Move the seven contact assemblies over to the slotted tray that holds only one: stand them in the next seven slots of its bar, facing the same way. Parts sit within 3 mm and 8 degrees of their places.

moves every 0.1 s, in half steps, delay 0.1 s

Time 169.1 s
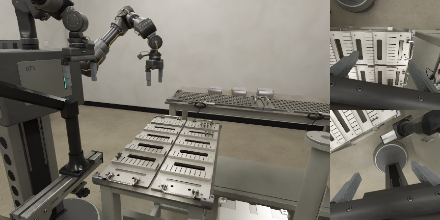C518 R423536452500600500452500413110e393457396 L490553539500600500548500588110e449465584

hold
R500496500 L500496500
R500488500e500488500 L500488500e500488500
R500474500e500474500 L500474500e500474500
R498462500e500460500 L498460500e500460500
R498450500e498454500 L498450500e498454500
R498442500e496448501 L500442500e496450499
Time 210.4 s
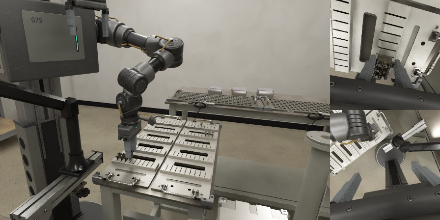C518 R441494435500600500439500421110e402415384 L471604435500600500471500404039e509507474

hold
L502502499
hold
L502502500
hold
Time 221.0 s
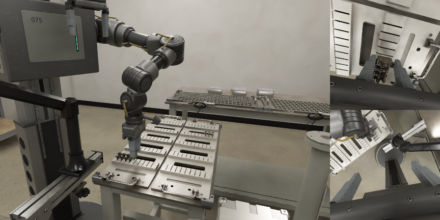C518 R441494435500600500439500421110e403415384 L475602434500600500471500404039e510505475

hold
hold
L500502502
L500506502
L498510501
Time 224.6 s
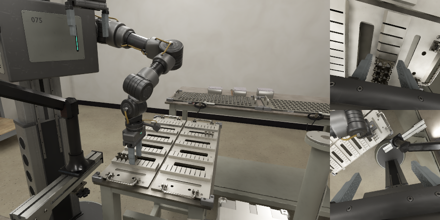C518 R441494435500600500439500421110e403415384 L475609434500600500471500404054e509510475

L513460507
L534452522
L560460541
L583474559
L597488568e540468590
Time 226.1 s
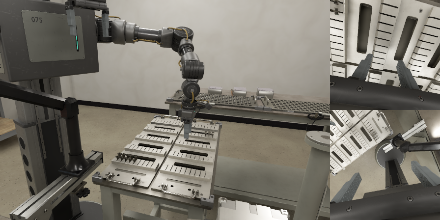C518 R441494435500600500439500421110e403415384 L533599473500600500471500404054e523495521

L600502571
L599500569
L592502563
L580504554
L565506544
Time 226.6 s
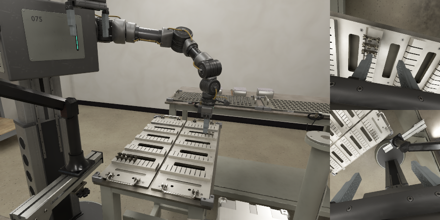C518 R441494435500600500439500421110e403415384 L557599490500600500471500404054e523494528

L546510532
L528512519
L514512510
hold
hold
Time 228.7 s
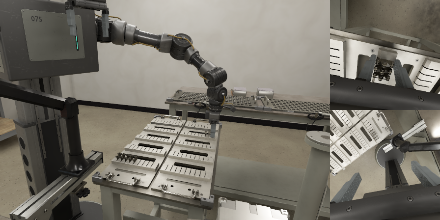C518 R441494435500600500439500421110e403415384 L565609495500600500471500404039e522503522

L500494500
L498486500
L498472500
L498454500
L486444489
L463442473e505450524
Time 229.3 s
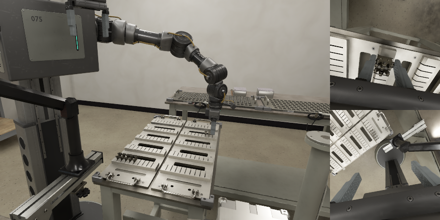C518 R441494435500600500439500421110e403415384 L565604495500600500471500404039e523499524

L437454454
L415472441
L405486432
L402496429
L402500427
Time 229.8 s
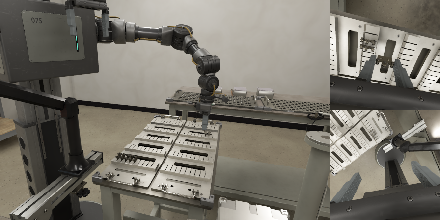C518 R441494435500600500439500421110e402415384 L550595484501600501471501404039e523491528

L404502430e502500459
L400500427
L402498427
L402500429
L404500430
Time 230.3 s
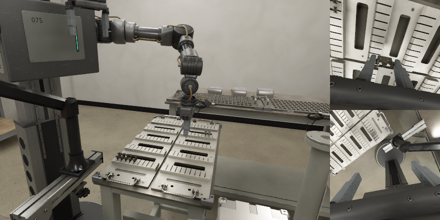C518 R441494435500600500439500421110e402415384 L526594467501600500471501404039e524492518

L404500430
L402500429
L400500429e482510411
L402500427e476508404
L406500430
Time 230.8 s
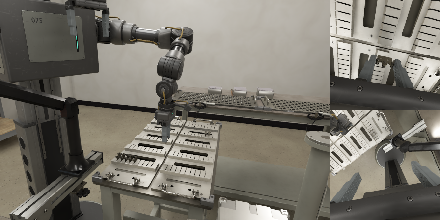C518 R441494435500600500439500421110e403415384 L503595450500600500471500404039e521496499

L412502436
L424508447
L436518456
L455526467
L474534481
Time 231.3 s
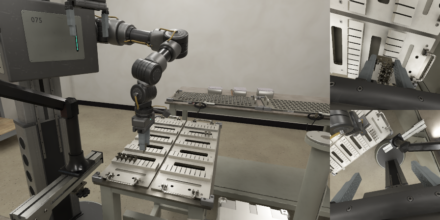C518 R441494435500600500439500421110e403415384 L483596435500600501471501404039e513500479

L489532493
L498524500
L500514500
hold
hold
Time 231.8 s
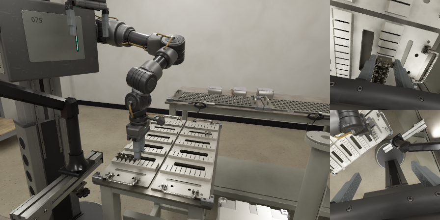C518 R441494435500600500439500421110e403415384 L479603433500600500471500404039e511505476

hold
L500502500
L500506502
L500510502
L500510500
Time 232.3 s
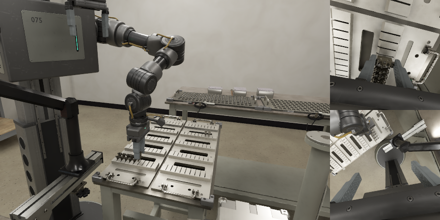C518 R441494435500600500439500421110e403415384 L479603433500600500471500404039e510505476

L500508500
L500506500
hold
L502502499
hold
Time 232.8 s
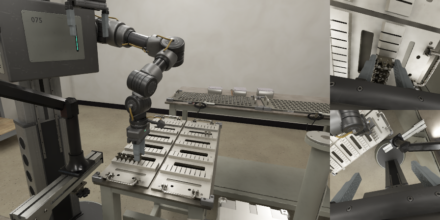C518 R441494435500600500439500421110e403415384 L479605433500600500471500404039e510507476

L500500500
L498500500
L496500501
L496502501
L500504500
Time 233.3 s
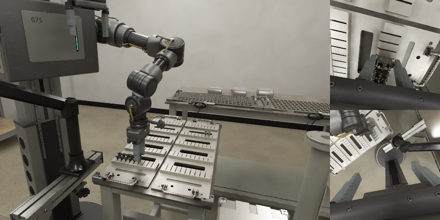C518 R441494435500600500439500421110e403415384 L479605433500600500471500404039e510507476

L500508500
L500510500
L500512500
L500512500
L500510500
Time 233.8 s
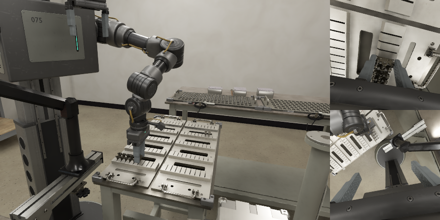C518 R441494435500600500439500421110e403415384 L479607433500600500471500404039e510508476

L500506500
hold
hold
L500500500500500500515
hold
hold
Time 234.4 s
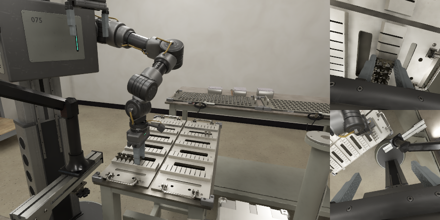C518 R441494435500600500439500421110e403415384 L479609433500600500471500404039e509509476

hold
L500498502
L500486502
L501470502
L518456512
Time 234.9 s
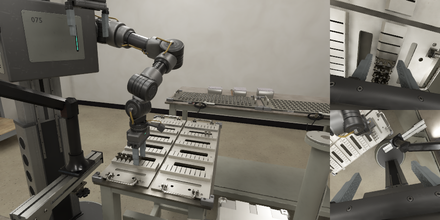C518 R441494435500600500439500421110e403415384 L479608433500600500471500404054e510509476

L537452527e527454533
L563462548
L581478565
L593492576
L595498576
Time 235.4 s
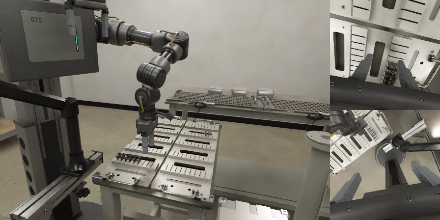C518 R441494435500600500439500421110e403415384 L490599441500600500471500404054e516500487

L593500574
L592500571
L594500572e515480584
L595500574
L593500574
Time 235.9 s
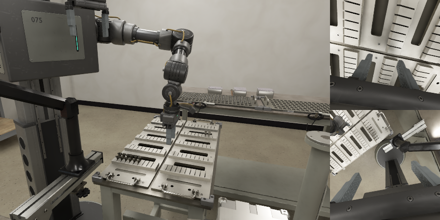C518 R441494435500600500439500421110e403415384 L513599459500600500471500404054e522497509

L593500576
L593500574
L593498574
L594498572
L593500574e498490533
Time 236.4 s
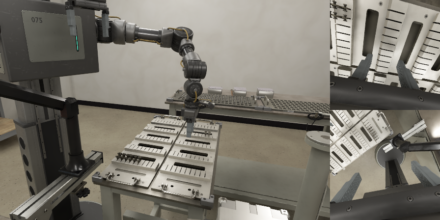C518 R441494435500600500439500421110e403415384 L536599477500600500471500404054e523494525

L587502568
L580504562
L564506550
L552510541
L535512527
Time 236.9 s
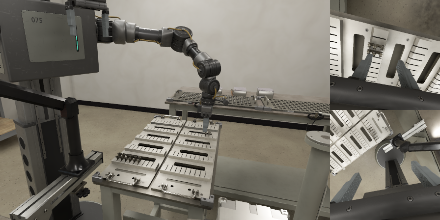C518 R441494435500600500439500421110e402415384 L556600493500600500471500404054e523494530

L519512515
L509508506
hold
hold
hold
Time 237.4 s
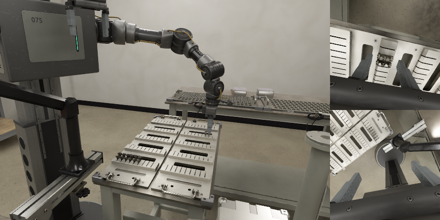C518 R441494435500600500439500421110e403415384 L561602497500600500471500404054e523496529

L498510500
L498522500
L498530500
L500528498
L500520500
L500512500
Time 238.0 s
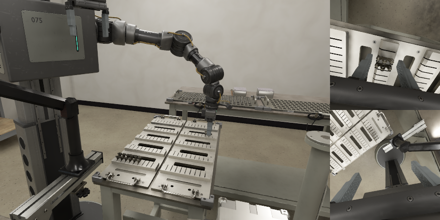C518 R441494435500600500439500421110e403415384 L561607497500600500471500404054e522500528

L500506500
hold
hold
L500498500500500500460
L500498500500500500460
L500498500500500500460
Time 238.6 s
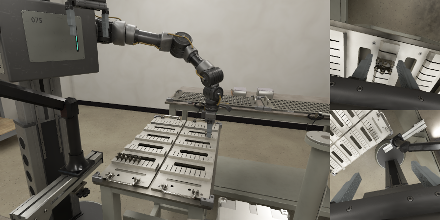C518 R441494435500600500439500421110e403415384 L561609497500600500471500404054e522501527

hold
L500500500500500500460
hold
hold
L498490500
L498478500
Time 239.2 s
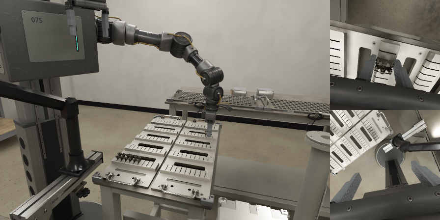C518 R441494435500600500439500421110e403415384 L561608497500600500471500404039e522501527

L499460498
L492446492
L471440477
L445446454
L423466436e503474495
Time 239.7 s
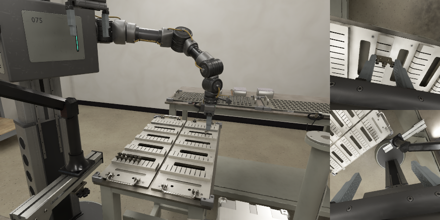C518 R441494435500600500439500421110e403415384 L558598494500600500471500404039e523494531

L411484423e503486478
L406496420e504498464
L405500418e502502459
L402500419
L402498419
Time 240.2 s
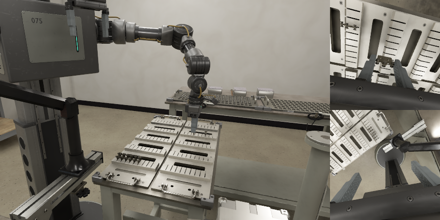C518 R441494435500600500439500421110e402415384 L536594475500600500471501404039e523491526

L402502419
L404500420
L404500420e492508414
L402500419
L404498420
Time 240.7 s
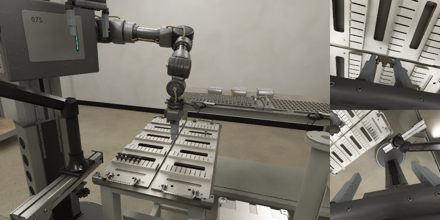C518 R441494435500600500439500421110e403415384 L512595456500600500471500404039e523494509

L406498420
L407502422
L416504431
L426512439
L442520451
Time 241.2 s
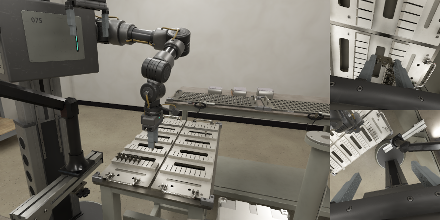C518 R441494435500600500439500421110e402415384 L490595437500600500471500404039e517497486

L462530468
L481536483e483524475
L493532494e491516487
L499522498
hold
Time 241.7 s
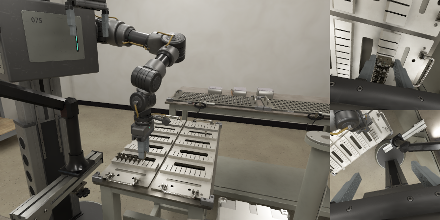C518 R441494435500600500439500421110e402415384 L484602431500600500471500404039e511503476

hold
hold
L500500502
L500504502
L500508502
L500510500
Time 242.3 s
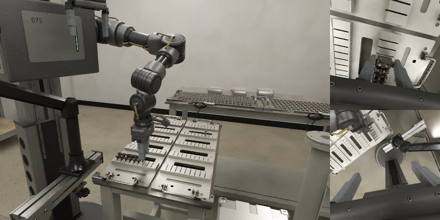C518 R441494435500600500439500421110e402415384 L484603432500600500471500404039e511504476

L500508500
hold
L502502499
hold
L502502499
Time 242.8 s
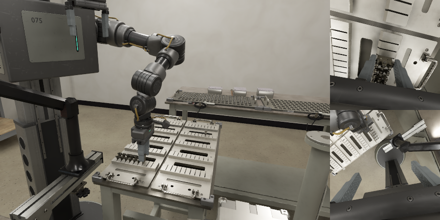C518 R441494435500600500439500421110e402415384 L484605432500600500471500404039e511505476

L500502500
L498502501
L496502501
hold
L498506501
L500506500
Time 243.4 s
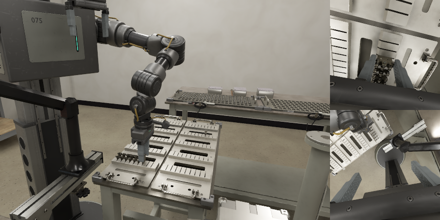C518 R441494435500600500439500421110e402415384 L484605432500600500471500404039e511505476

L500510500
L500510500
L500512500
L500512500
hold
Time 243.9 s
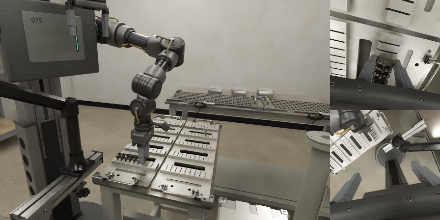C518 R441494435500600500439500421110e402415384 L484608432500600500471500404039e510507476

hold
L500500500
hold
hold
L500500500500500500515
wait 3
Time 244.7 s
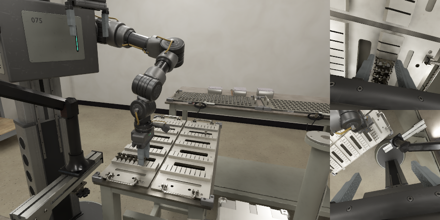C518 R441494435500600500439500421110e402415384 L484608432500600500471500404053e510508476

L500490500
L500474500
L512458511
L532454530
L557462553
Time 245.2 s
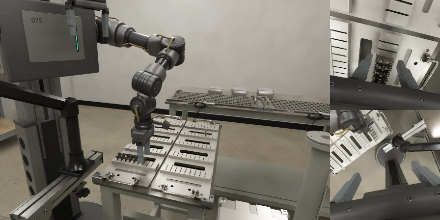C518 R441494435500600500439500421110e402415384 L484604432500600500471500404054e511505477

L578476570
L590490581
L591498585e532476598
L591500585e526480599
L593498584e520480597
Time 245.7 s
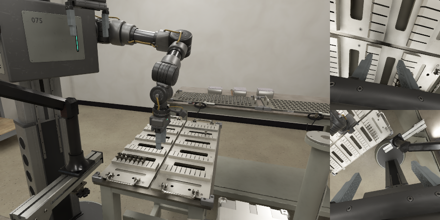C518 R441494435500600500439500421110e402415384 L502599449500600500471500404054e520498497

L591500583
L593500586
L593500586
L593498584
L591498583
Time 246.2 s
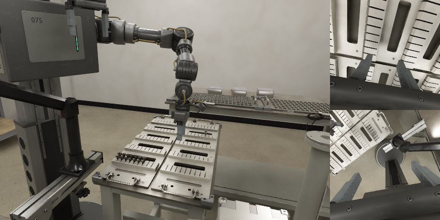C518 R441494435500600500439500421110e402415384 L525599469500600500471500404054e523495519

L591500583e497490555
L588502581e496490544
L583502575e496496534
L574506567e496502524
L559508555e496504516
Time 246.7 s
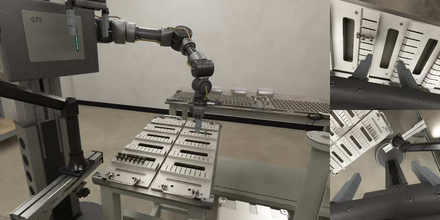C518 R441494435500600500439500421110e403415384 L547599489500600500471500404054e523493532

L544510539500500498500
L525512523
L514510511
L505506505
hold
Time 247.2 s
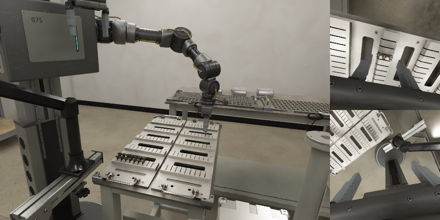C518 R441494435500600500439500421110e403415384 L556602498500600500471500404054e522495534

hold
hold
L499510498
L499522498
L499530498
L500530500
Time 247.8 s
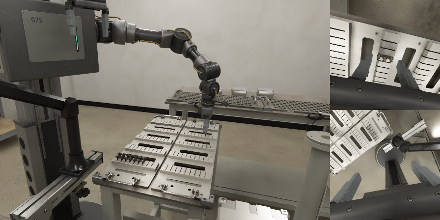C518 R441494435500600500439500421110e403415384 L557604498500600500471500404054e522496533

L500522500
L500512500
L500504500
hold
hold
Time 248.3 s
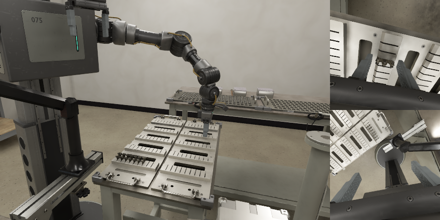C518 R441494435500600500439500421110e403415384 L557609498500600500471500404054e522499531

L500500500500500500460
L500500500500500500460
L500500500500500500460
L500498500500500500460
hold
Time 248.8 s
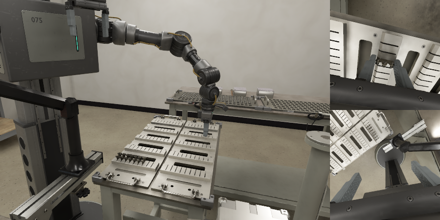C518 R441494435500600500439500421110e403415384 L557609498500600500471500404039e522500531

L498490500
L498480500
L499460498
L493448494
L475442476
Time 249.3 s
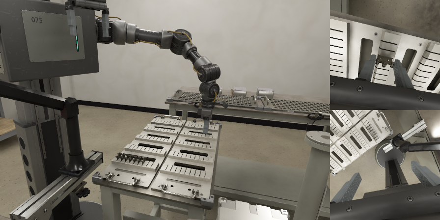C518 R441494435500600500439500421110e403415384 L557604498501600500471500404039e522497533

L453448456
L433464435e503476486
L421480419e506488466
L413494416e508498450
L414498414e505504446
